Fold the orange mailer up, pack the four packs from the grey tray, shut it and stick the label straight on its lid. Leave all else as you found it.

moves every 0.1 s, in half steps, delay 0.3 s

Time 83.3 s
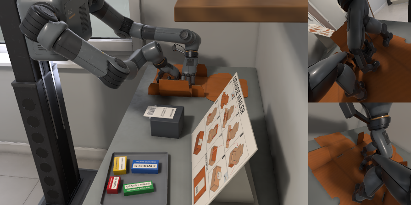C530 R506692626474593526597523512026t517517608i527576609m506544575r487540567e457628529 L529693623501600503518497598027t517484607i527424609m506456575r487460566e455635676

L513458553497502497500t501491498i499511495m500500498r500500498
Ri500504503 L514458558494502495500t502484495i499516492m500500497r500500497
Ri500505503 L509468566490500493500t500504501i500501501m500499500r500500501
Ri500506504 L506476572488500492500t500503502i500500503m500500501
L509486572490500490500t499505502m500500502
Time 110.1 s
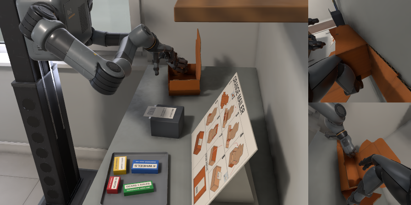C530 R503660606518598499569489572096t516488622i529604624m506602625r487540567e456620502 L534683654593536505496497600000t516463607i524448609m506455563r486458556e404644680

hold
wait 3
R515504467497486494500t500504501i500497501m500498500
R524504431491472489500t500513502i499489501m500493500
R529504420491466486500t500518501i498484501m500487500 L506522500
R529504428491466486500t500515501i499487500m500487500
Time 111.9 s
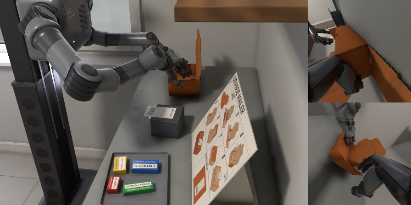C530 R523663574555584503536473589048t517516623i527581625m506581624r487540566e438617479 L534683654593536505496497600000t516463607i524448609m506455563r486458556e404644680

R521562504505498474500
R516554509504494482500t500497500i500502500m500502500
R516536526505480483500m500501500
R518514548508462486500t500498500m500501500
R523492563508450500500
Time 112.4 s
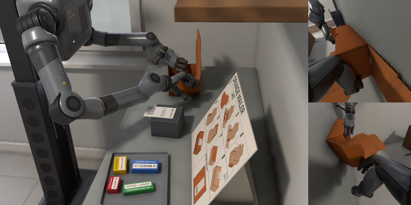C530 R529677572573567508530458586052t517513623i527581625m506581625r487540567e420642494 L534683654593536505496497600000t516463607i524448609m506455563r486458556e404644680

R511510494499504504500 L511508500500500503500 B500500500
R510526460 L517508497500500503500
L506508497
hold
hold
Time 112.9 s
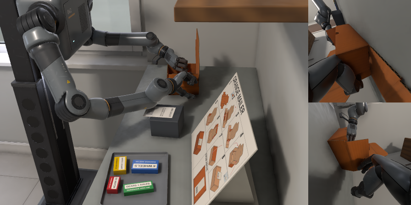C530 R531677578575563520516453587055t517511623i527582625m506582625r487540567e422643496 L536683654592538505496498600000t516463607i524448610m506455563r486458556e404643681

R503500500500500500500
R501492499
R497490500
R497488500
R501490501 L499508499
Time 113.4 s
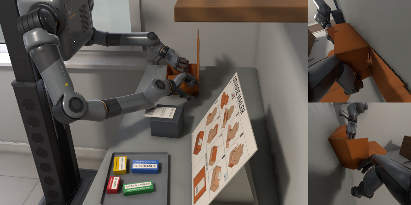C530 R531676578576562519516453587055t517511623i527582625m506582625r487540567e422643496 L535683654593537505496498600000t516463607i524448610m506455563r486458556e405644680

hold
hold
hold
R494500503490488513500t500503500i500498500m500498500
R490502505481476526500t500506500i500495500m500495500
R493502496477472533500m500495500
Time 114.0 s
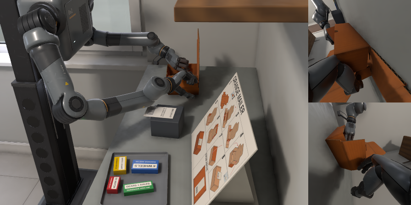C530 R530674578576563519517454587055t517511623i527582625m506582625r487540567e423642495 L535683654593537505496498600000t516463607i524448610m506455563r486458556e405644680

R491504495477472536500t500499500i500501500m500501500
R493500493475472535500
R496498493477476530500m500504500
R501496493485486522500
hold
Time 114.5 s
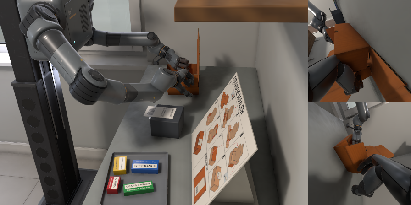C530 R527675579554582521505472596048t517515623i526579625m506579625r487540567e452604484 L535683654593537505496498600000t516463607i524448610m506455563r486458556e404644680

R501500499
hold
hold
hold
R499502501
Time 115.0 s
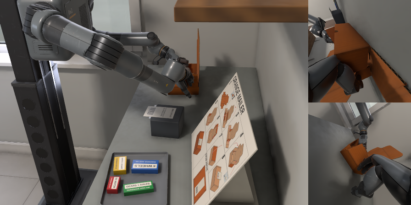C530 R526674577541589518500481598053t517512623i527581625m506582625r487540567e459592488 L535683654593537505496498600000t516463607i524448610m506455563r486458556e404644680

R494500500
hold
hold
hold
hold
R501500501e496512499
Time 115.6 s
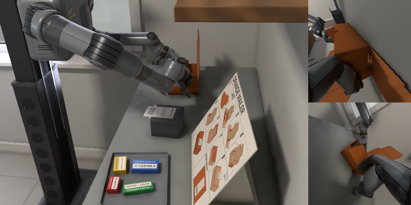C530 R525674577541589518500481598053t517512623i527581625m506582625r487540567e458592487 L535683654593537505496498600000t516463607i524448610m506455563r486458556e404644680

Re493520496
Re493522496
Re490526496
Re487530496
R501500501500498500500e486534498
Re483540498
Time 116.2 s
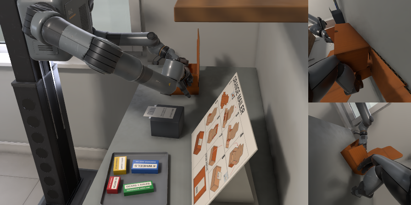C530 R525674578541589517500481598053t517512623i527581625m506582625r487540567e457596486 L535683654593537505496498600000t516463607i524448610m506455563r486458556e404644680

Re482544499
R500502500e480544501
Re479546502
Re475554506
Re472558512
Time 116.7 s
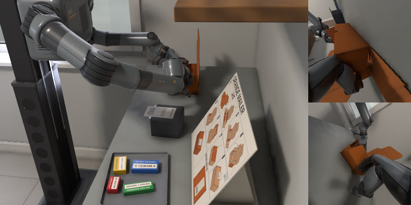C530 R525674578541589518499481598053t517512623i527581625m506582625r487540567e452607486 L535683654593537505496498600000t516463607i524448610m506455563r486458556e404644680

R501500501e471560516
Re469562521
Re468562528
Re466562536
Re464562543
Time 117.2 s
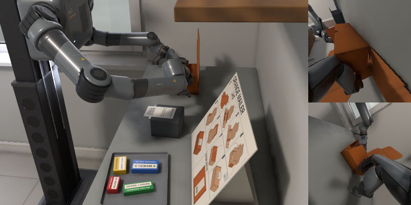C530 R525674578541589518499481598053t517512623i527581625m506582625r487540567e444623490 L535683654593537505496498600000t516463607i524448610m506455563r486458556e404644680

Re466560550
Re468556557
Re471548560
hold
Re493510513
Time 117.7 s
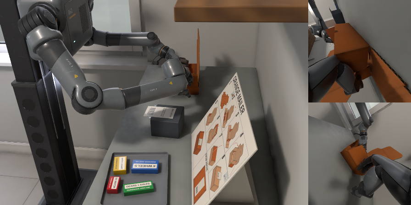C530 R525674577541589518499481598053t517512623i527581625m506582625r487540567e435640502 L535683654593537505496498600000t516463607i524448610m506455563r486458556e404644680

R503500500
hold
hold
L500510500503500494500
L501510499503500491500
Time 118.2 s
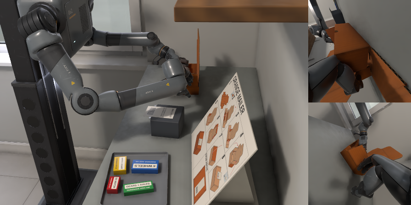C530 R525674577541589518499481598053t517512623i527581625m506582625r487540567e433643507 L535683654593537505496498600000t516463607i524448610m506455563r486458556e404644680

L501512499501502490500
L500514500503502489500
hold
L499516501503500491500
hold
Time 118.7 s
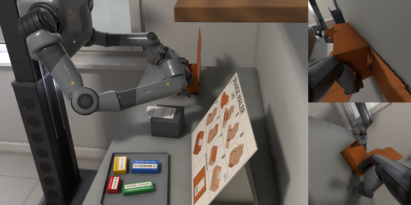C530 R525674577541589517499481598053t517512623i527581625m506582625r487540567e433643507 L536683654594534504496499600000t516463608i524448609m506455563r486458556e404644679

hold
R499506501508498500500t500499500i500501500
R497510509517494500500m500501500
R505502532526488502500
R514490558531484505500
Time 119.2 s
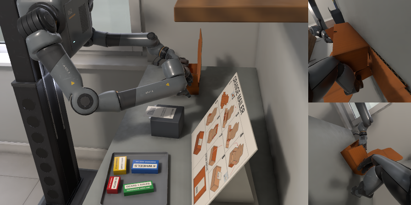C530 R525674577542589518499481598053t517512623i527581625m506582625r487540567e432644508 L536683654594534505495498600000t516463608i524448609m506455563r486458556e404644680

R519490570533486503500e530496547
R520498569528490499500e531490537
R522504564514494491500e529486522 L500516500
R519506562500500483500t500501500i500499500m500499500e523486511
R516512556481510476500i500501500e514488491
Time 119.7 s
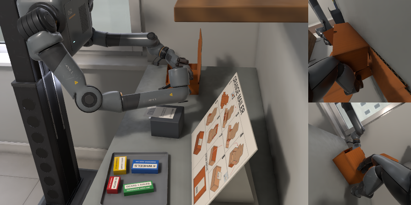C530 R527673590536581546489455589054t517511623i527582625m506582625r487540567e437644518 L536683654594534505495498600000t516463608i524448609m506455563r486458556e404644680

R510518548467518468500t500503500i500498500m500497500e511488474
R502522532461524466500t500505500r500500499e508488466
R494524521461528466500t501516498i499492499m500493498r500500497e512480461
R489524512465526467500t502527495i499486498m500488497
R490524505474522470500t503534491i499481497m500483496r500500497
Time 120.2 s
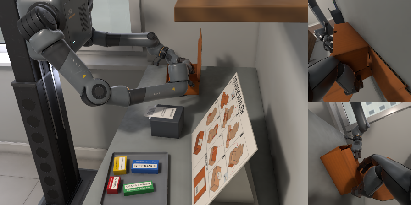C530 R531675604555577532486470595051t517513623i527580624m506581625r487540567e442640515 L536683654594534505495498600000t516463608i524448609m506455563r486458556e404644679

R493522502480520481500t503527492i499485497m500488497r500500497
R494518500486516495500t506528490i499486497m500489497r500500497
R497518497490510502500t506525491i499486497m500491498r500500497
R498520496t507525490i499484496m500492498r500500497
R498524493t508526490i498482495m500494499
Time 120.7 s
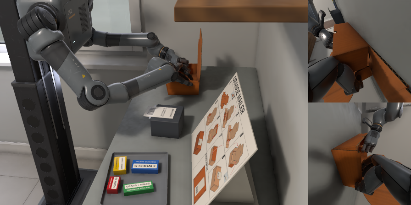C530 R530680604577563499504497600016t514532621i525566623m506564621r487540563e437643515 L536683654594533505495498600000t516463608i524448609m506455563r486458556e404644679

R500528492t508527489i498481494m500493498r500501497
R501536493500496506500t509529487i498479493m500491497
R504542490504490504500t508530486i498480494
R507544487t508531485r500501499
hold
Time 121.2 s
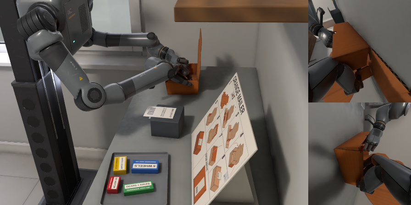C530 R529680603578563497506498600011t513534621i525565624m506558620r487541559e437643514 L536683654594533505495498600000t516463608i524448609m506455563r486458556e405644679

Ri498480493r500501499
R507542490495500509500
hold
hold
L500514500503502500500
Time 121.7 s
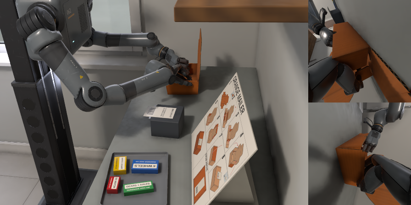C530 R529681603579561503502493600010t512536620i525565624m506559621r486542557e438641511 L536683654594533505495498600000t516463608i524448609m506455563r486458556e405644679

L500512500503502506500
L501510499502502507500
L501506499502502510500
hold
hold
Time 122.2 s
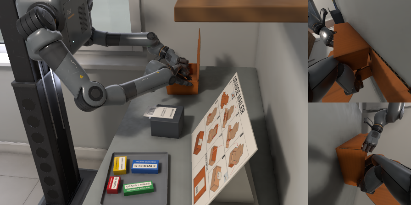C530 R529681603579562503502493600010t511536620i525565624m506559621r486542557e438641511 L535683654593536505496497600000t516463607i524448610m506455563r486458556e405643681

hold
R504530493e506496500
R501518496e503498500
R498508496e499502501 L503508500503500503500
R496498499e496502502
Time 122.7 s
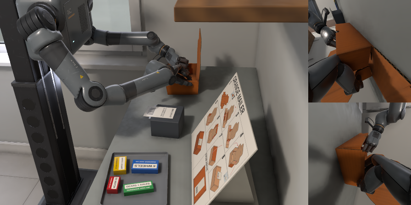C530 R529681603578562503502493600010t511536620i525565624m506559621r486542557e438641511 L535683654592539505496497600000t516463607i524448610m506455563r486458556e405643681

R496498499t509532485i498476492m500487495e497502500 L501510499
Re499500501 L501510499
hold
R503502497 L501510499
Rt506533484
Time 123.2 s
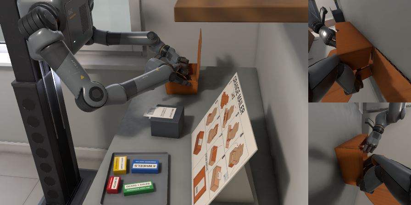C530 R528680603577564502502495600009t514537621i525565625m506558622r486542557e438641511 L535683654592539505496497600000t516463607i524448610m506455563r486458556e405643681

hold
R503502500t504525489i499482493m500490495
R500500503497504500500t502509497i499494498m500496498 L500510500
R500498506497508500500t501500500i500499500m500500499
R499500507496508502500t500499500i500501500m500501500
R500506506494504500500t500501499
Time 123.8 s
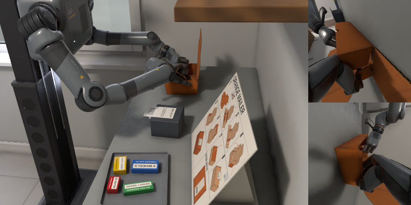C530 R528680603577564501503495600009t514536622i525566625m506558622r486542557e437642511 L535683654592539505496497600000t516463607i524448610m506455563r486458556e405643681

R500514506494504500500t500501499m500502501
R500518503494506500500t500499499i500503500m500505501
R500522500t502491500i501508499m500511501r500499504
R500522500t503495500i500502499m500505501r500499505
R501518499t504493501i500502499m500505501r500498506
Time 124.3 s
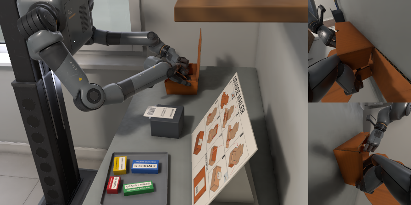C530 R528681604577564494509499600017t513531622i525568626m506560623r486542557e434645516 L535683654592539505496497600000t516463607i524448610m506455563r486458556e405643681

R501512496t502500501m500500501r500499507
R501508493501498501500t502508499i500495499m500499500r500499504
R503508491504494501500t502521495i499489498m500493497r500501500
R504512493506492500500t503530489i499482496m500487495r500500497
R505514491503494500500t504532485i498479494m500485493
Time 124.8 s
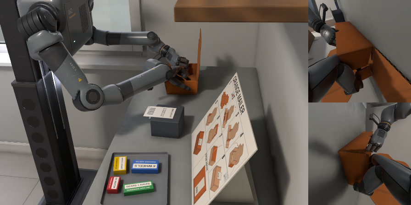C530 R528684603577564494509499600028t517526623i526574625m506567624r487540565e434645516 L535683654592539505496497600000t516463607i524448610m506455563r486458556e405643681

R505512494501496501500t505530486r500500497
R506510497501498501500t506529487i498480494m500483493r500500497
R506508497503496500500
R506508497506492500500r500500497e523478478
R504506496506490500500e530470474
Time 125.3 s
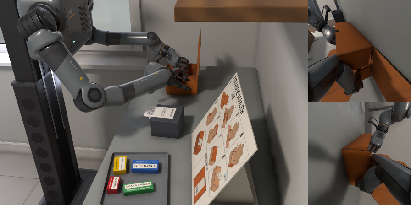C530 R528685603577564500504495600014t516536620i526570624m506564623r487541561e436643512 L535683654592539505496497600000t516463607i524448610m506455563r486458556e405643681

R505506494506492500500
Rr500501498
hold
hold
R503512506492508503500t506521491i499484495m500487494r500501499
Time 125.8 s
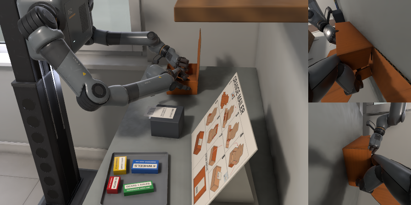C530 R528685602577563508498490599013t516537621i526570624m506564624r487541558e441638507 L535683654592539505496497600000t516463607i524448610m506455563r486458556e405643681

R504518507483518503500t505514495i499488497m500491496
R503524503t505511497i499491498m500493497
R503530500494506503500t505509498i499493499m500495498r500501500
R504536498t505508498i500495499m500496499
R504538496t502508498m500498500
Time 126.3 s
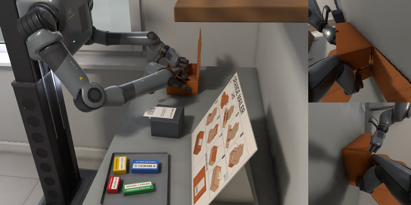C530 R528685603577563498506496600014t515535621i525568624m506563623r486542556e435644514 L535683654592539505496497600000t516463607i524448610m506455563r486458556e406643681

R503532494t502508498i500497499m500498500
R503530494t502507498m500498500
hold
Rm500498500
Rt502507499i500497500
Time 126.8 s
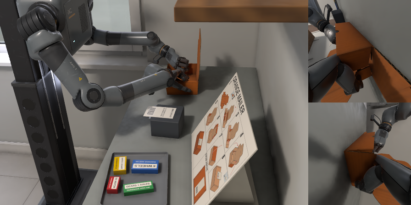C530 R528688603577564497507496600018t515531622i525568624m506564623r486543556e435644516 L535683654592539505496497600000t516463607i524448610m506455563r486458556e405643681

hold
Rt502506499
Rm500498499
R503524491t503510497i500495499m500497499r500499501
R503508491500498500500t504522492i499489497m500491496r500499502e508494486
R503492494501496499500t506534484i499482494m500485493e512488478
R503488494501496499500m500484493e508490486
Rt506533484i498480494m500482492
Rt504527488i499484495m500486494r500500499
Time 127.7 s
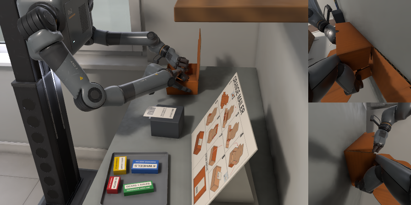C530 R528687603576565498505497600016t516534622i525568624m506564623r486543557e437643514 L535683654592539505496498600000t516463607i524448610m506455563r486458556e405643681

Rt504526489i499486496
R500496503t505530486i499484495m500485493
Rt504524490i499488496m500488495
Rt503523491i499488497m500489496
Rm500489495
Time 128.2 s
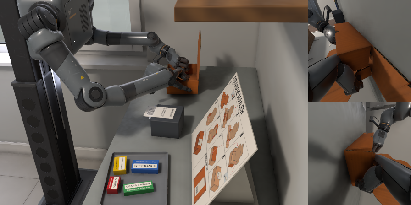C530 R529686602576565499505496600014t516534622i525566624m506562623r486543556e437643513 L536683654592540505496498600000t516463607i524448610m506455563r486458556e405643681

hold
Lt505479487i498522480
R500498500
R500496500
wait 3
R500504497499502499500t502518493i499492497m500492496
R498510496496504499500t502514495i500494498m500494497
R498514496t501510497i500495499m500495498
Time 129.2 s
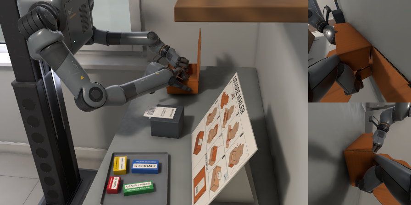C530 R529686603576564499505496600014t516534622i525566624m506562624r486543556e437643513 L536683654592539505496498600000t516463607i524448610m506455563r486458556e405643681

R500516497t501508498i500495499m500495498
R500516497t500507498i500495499
R501520496m500496498
R501524496499502501500t501509498
R501526496i500496499
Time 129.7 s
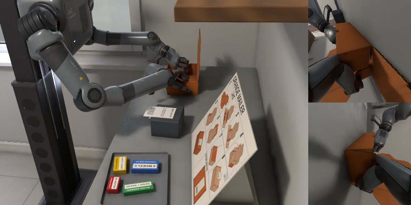C530 R528687602577564497506497600016t516533622i525567624m506563624r486543556e435644514 L535683654592539505496497600000t516463607i524448609m506455563r486458556e405643681

hold
Rt503508498m500497499
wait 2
R500506494500496500500t503517494i499492498m500493498r500499502
R500488494501494499500t505530487i499485495m500487494
R501486499501496499500t506534483i499481494m500483492r500500501
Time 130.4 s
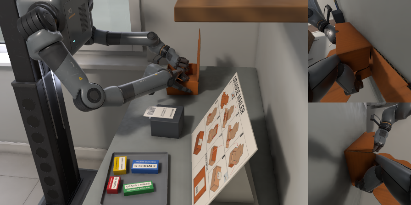C530 R528688602577564497507497600016t515532623i525566624m506563623r486543556e435644515 L535683654592539505496497600000t516463607i524448609m506455563r486458556e406643681

Rt505534483i498480493m500482491
R499494501504494498500t504528487i499485495m500485493r500501499e515484481
R499496499510490498500t504523491i499489497m500488495
R499496499511488497500t504525489i499488496
R498496496510488495500t505529486i499486495m500486493
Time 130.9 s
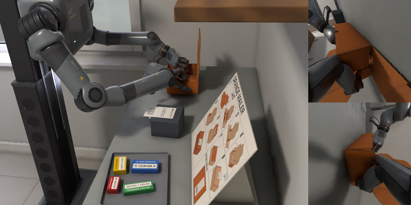C530 R528686602576565499504496600011t516535622i525564624m506561623r486543557e437642512 L535683654592540505496498600000t516463607i524448609m506455563r486458556e405643681

R500498494t505533484i499484494m500484492
R500498497504496498500t505534482m500483491
R496496502t505536482i499482494m500481491
hold
hold
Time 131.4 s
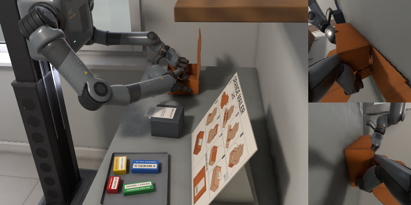C530 R529686601576564508498490599010t517535622i525563624m506561624r486543556e443636507 L535683654592540504496498600000t516463607i524448609m506455563r486458556e405643681

hold
R493500507491506497500
R495506506483516498500
R499510499487516499500
R503514497
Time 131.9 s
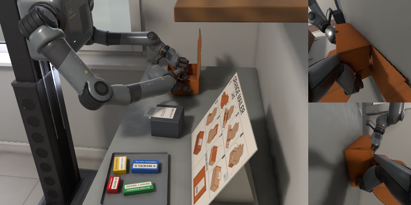C530 R529686601576565507498491600008t516536622i525562624m506560624r486543556e440639509 L535683654592540504496498600000t516463607i524448609m506455563r486458556e405643681

R503518497
R501522496
R501524496
R501526496
R501528496
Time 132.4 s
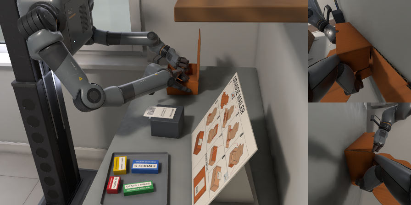C530 R528687602577564497506497600007t515537622i525561624m506559624r486543556e435644514 L536683654592539505496497600000t516463607i524448609m506455563r486458556e405643681

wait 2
R501530496t506532483i499486494m500485492
R501532496t505526489i499490496m500488495
Rt504520492i499493497m500491496
Rt504517494i500495498m500493497
Rt504514495i500496499m500494498
Rt503513496i500497499m500495498
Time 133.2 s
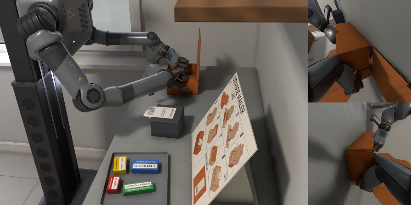C530 R528687602577564498507496600007t515536622i525560623m506559623r486543556e435644514 L535683654592539505496497600000t516463607i524448609m506455563r486458556e406643681

Rt503511497
Rt503511497i500497500m500496499
R500528494t503514496i500496499m500494498
R500510494497498500500t505526489i499490497m500489495r500499502
R501490496500496500500t507536482i499484494m500483492e508490483
R501486499501496499500i499483493m500483491
Rt506532484i499484494r500500499
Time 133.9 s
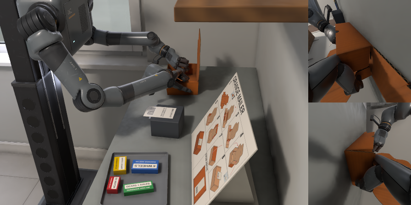C530 R528687602576565498506497600008t515536623i525562624m506560624r486543556e435644514 L535683654592539505496497600000t516463607i524448609m506455563r486458556e405643681

Rt505526488i499488495m500486493 L500508500
R499496499t504524489i499489496m500487494
hold
hold
Rt505528487i499487495m500485492
